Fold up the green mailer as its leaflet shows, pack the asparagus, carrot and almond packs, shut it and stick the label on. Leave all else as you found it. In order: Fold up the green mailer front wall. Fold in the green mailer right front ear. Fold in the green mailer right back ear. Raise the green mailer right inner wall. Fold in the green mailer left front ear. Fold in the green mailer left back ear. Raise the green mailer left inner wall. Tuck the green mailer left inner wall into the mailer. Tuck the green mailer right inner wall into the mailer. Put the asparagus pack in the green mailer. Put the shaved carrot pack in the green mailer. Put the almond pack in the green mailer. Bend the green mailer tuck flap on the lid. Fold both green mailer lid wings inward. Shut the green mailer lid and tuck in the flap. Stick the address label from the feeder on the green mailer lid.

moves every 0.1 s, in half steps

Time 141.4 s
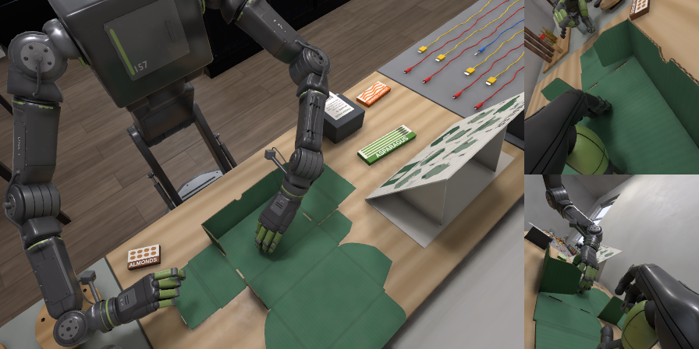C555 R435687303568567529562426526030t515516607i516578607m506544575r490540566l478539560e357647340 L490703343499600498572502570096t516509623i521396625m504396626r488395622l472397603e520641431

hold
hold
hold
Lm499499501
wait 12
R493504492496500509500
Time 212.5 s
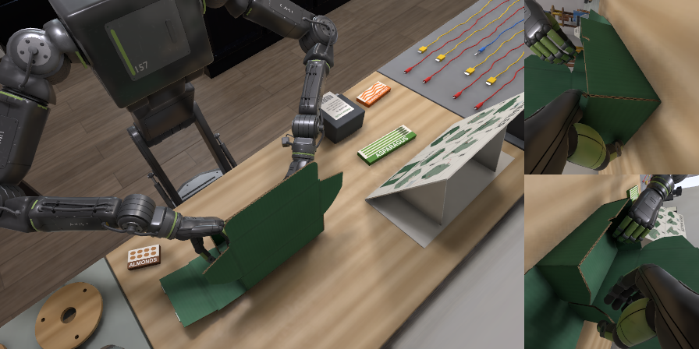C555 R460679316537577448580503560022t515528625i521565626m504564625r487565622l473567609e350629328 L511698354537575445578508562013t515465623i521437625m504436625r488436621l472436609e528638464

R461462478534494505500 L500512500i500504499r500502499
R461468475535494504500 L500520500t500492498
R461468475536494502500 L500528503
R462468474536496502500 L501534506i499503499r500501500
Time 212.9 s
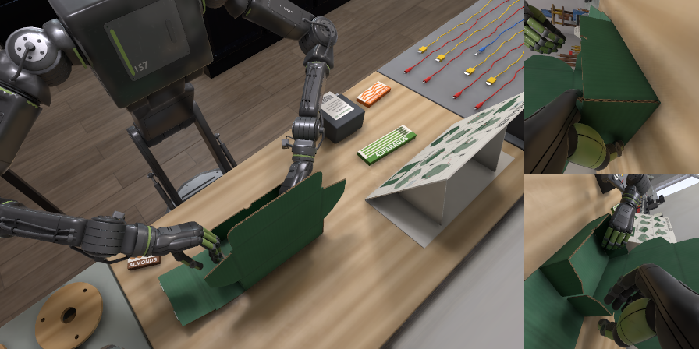C555 R451672311536589471577489563020t515529625i521565626m504564625r487565622l473567609e345620326 L510699353536575445577508563013t515465624i522438625m504436625r488437621l472436609e528639462

R464470475535494504500 L502532507t501491497i499505498r500499500
R464474475535494504500 Li499504499m500502500r500499501
R459484471534498501500 Lt502493498
R448500466536500499500 L501520506t501495499m500501500
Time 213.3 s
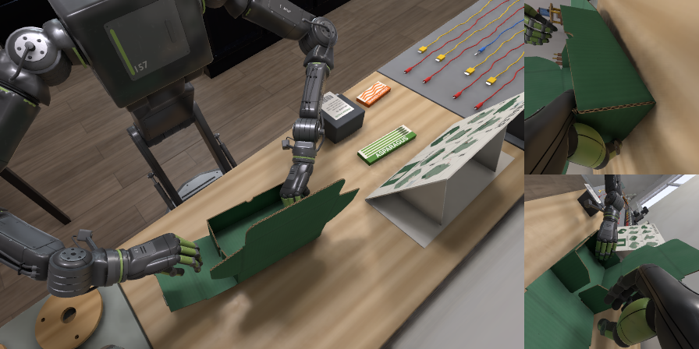C555 R442667306535593497575474560020t515529625i521565626m504564625r487565622l473567609e344619326 L511701353536576446577508563007t514462623i521441624m504438624r488436621l472436609e528639462

R439524458531506499500 L501508506t500499500i500500499m500499500r500500499
R435544453525512497500 L501496506t500502500i500498500m500498500r500499499l500499500
R434556455521514496500e501520508 L499494504494500495500r500501499
R439558458519514494500e511520506
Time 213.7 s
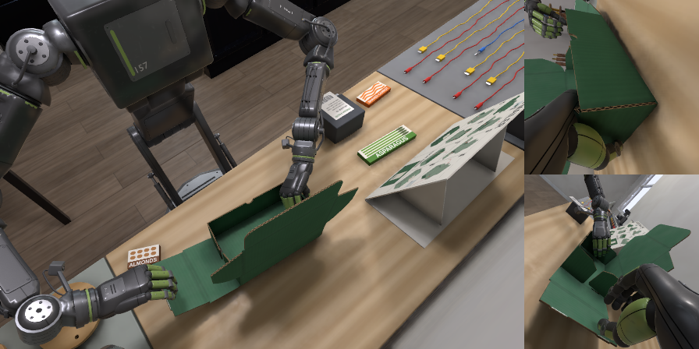C555 R428676296539591514578459548020t515529625i521565626m504564625r487565622l473567609e344623328 L511700354537575446577507563013t514466624i521438624m504437625r488436621l472435609e528639463

R447552465515512496500
R456540472511510498500 Lt500496499
R475522486507506500500 Li500501500r500502500
R494506498 Lt500495499
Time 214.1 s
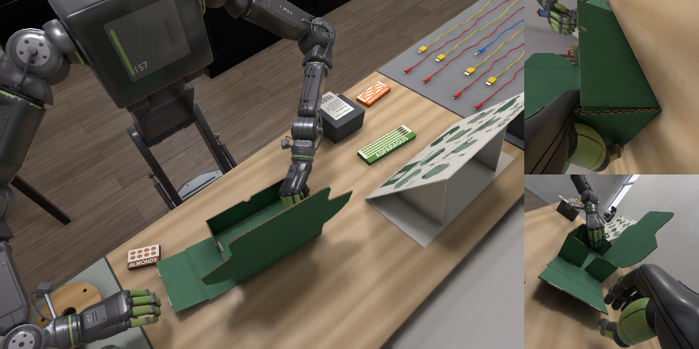C555 R418685290542588520580453537020t515529625i521565626m504564625r487565622l473567609e347627329 L510700354538575445578507563014t514467624i521438624m504436625r488436621l472435609e528639463

Li500502500
R500496503 Lt500494498i500502499r500502500
Lt500494498
Lt500493498r500503500
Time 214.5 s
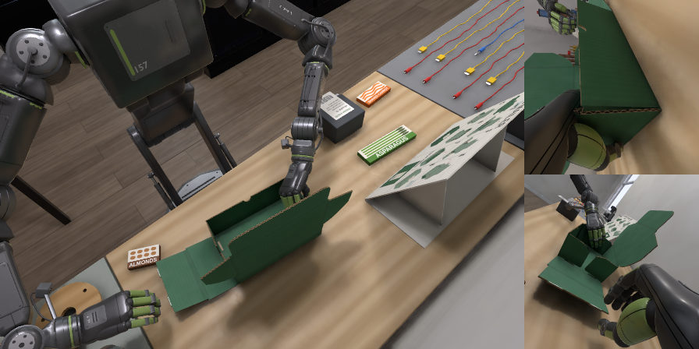C555 R418685290542589520580453538020t515529625i521565626m504564625r487565622l473567609e347627329 L510700354538575445578507563013t514466623i521439624m504436625r488436621l472435609e527639463

Lm500502500
R503496502 Lt500493498r500503499
Lt500493498
R502496504 Lt500492498i501500500
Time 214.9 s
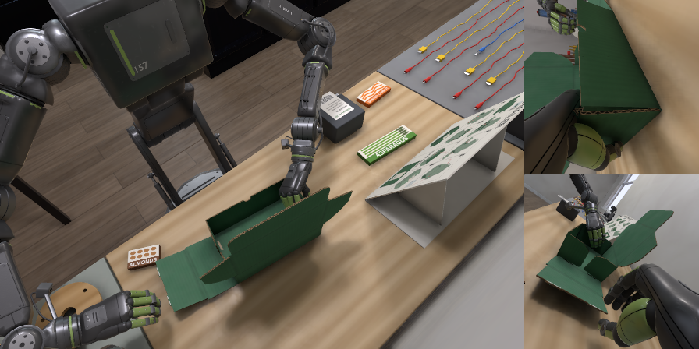C555 R419685290542589520580454538020t515529625i521565626m504564625r487565622l473567609e347627329 L510700354538575445578507563012t514465623i521440624m504438625r488437621l472435609e527640463

Li500499500
hold
Lt501492497i500501500m500501499
L502498501497506500500t501501501i500500502m500499501r499500500l500504500
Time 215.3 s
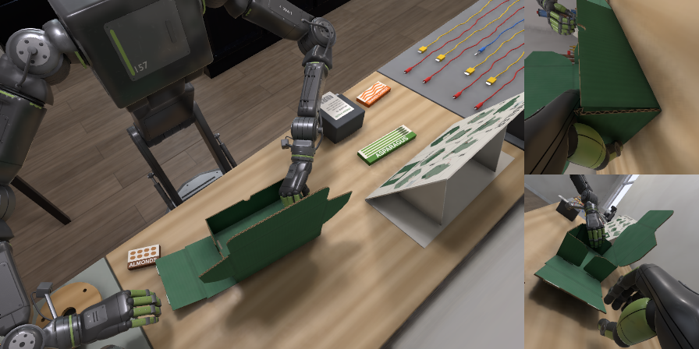C555 R419685290542589520580454538020t515529625i521565626m504564625r487565622l473567609e347627329 L510700354538575445578507563011t514464623i521439624m504438625r488437621l472435609e527640463

L500498500497516500500t501502501r500499500
L502498501497520500500t501503501i500501501l500504500
L505498504498516499500t501495499i500501500m500501500l500503500
L499498502497512500500t501486496i500505498m500503498r500501500
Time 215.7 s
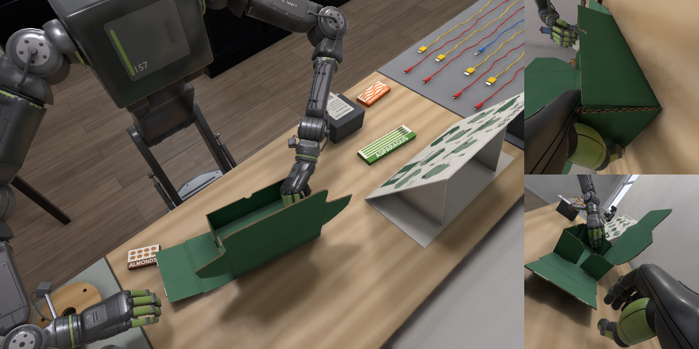C555 R419685290542589520580454538020t515529625i521565626m504564625r487565622l473567609e347627329 L511699353531574441584507553016t515469625i521438626m504437626r488436621l472439609e534628457

L496498502497512500500t502479493i500508497m500505498l500501500
L502502504t502478492i499509497m500505498r500502500l501501500
L505510504m500505499l501503500
L498518503t501485495i499507498r500502500l500503499e500492477
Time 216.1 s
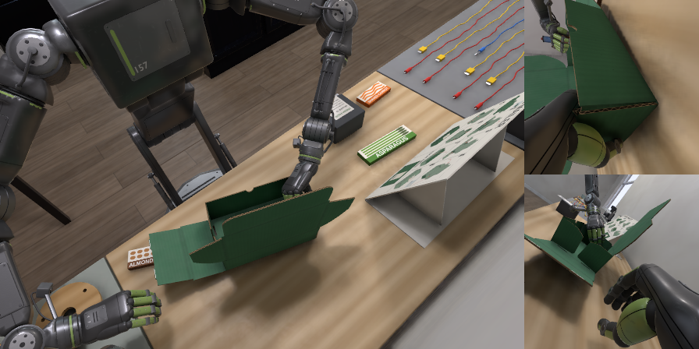C555 R419685290542589520580454538020t515529625i521565626m504564625r487565622l473567609e347627329 L511700353528573438587508549005t515461623i521442624m504440624r488438621l473439609e538618449

L496524505l500503499
L496526505t502484494l500502500
Lr500502499l501501500
L499526504l501501500
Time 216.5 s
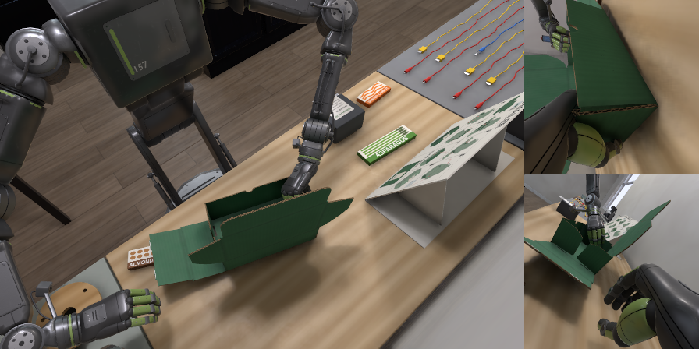C555 R419685291542589520580454538020t515529625i521565626m504564625r487565622l473567609e347627329 L511700353528574439587508549005t514462623i520443624m504441624r488439621l472439609e538616447

Ll501502500
Lr500501500
hold
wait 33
R521484521489500502500 L499514504
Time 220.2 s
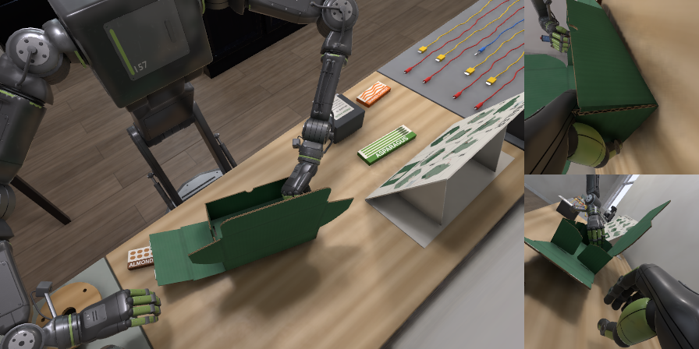C555 R419685291542589520580454538020t515529625i521565626m504564625r487565622l473567609e347627329 L511700353528574439587507549005t514462623i520443624m504441624r487439621l472439610e538616447

R543468543476498505500 L498502506
R552458557468496506500 L495494506
R558452566466496505500 L492488507496498499500
R557450571466496505500e473462499 L486486509496496502500r500502499l500503499
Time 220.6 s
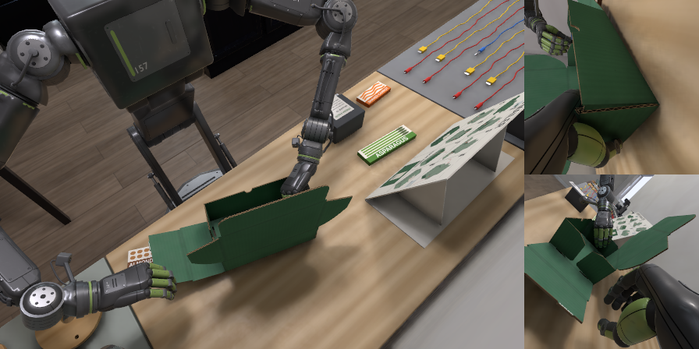C555 R429677300538593501581466548020t515529625i521565626m504564625r487565622l473567609e337621331 L510699353528574439587507549005t515462623i520443624m504440625r487439621l473439610e537622453

R556450568466496505500e488464493 L494492515497492500500e467574560
R551458559470496503500 L498494516498490499500i500507497e465566553
R544466548476496502500 L501500516498488499500m500503498r500501500l499501500
R525480529484498501500 L497496510497488500500t501483493i500509497m500504498
